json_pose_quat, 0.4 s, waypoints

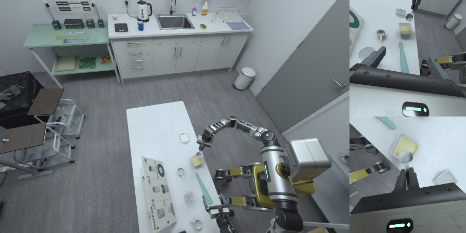R 446 -178 138, 4 26 -96, 99 -16 0, 10. L 364 153 181, 21 -82 -53, -97 -26 1, 110. Base. Camera 691 287 1231, 1 -55 -83, -99 -15 9
{"right": {"position": [0.446, -0.178, 0.138], "rotation": [0.087, -0.756, -0.641, -0.102], "gripper": 0.010}, "left": {"position": [0.364, 0.153, 0.181], "rotation": [0.298, 0.694, -0.532, 0.382], "gripper": 0.110}, "base": [0.000, 0.000, 0.000]}

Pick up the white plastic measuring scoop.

{"right": {"position": [0.450, -0.153, 0.105], "rotation": [0.009, -0.762, -0.648, -0.010], "gripper": 0.000}}
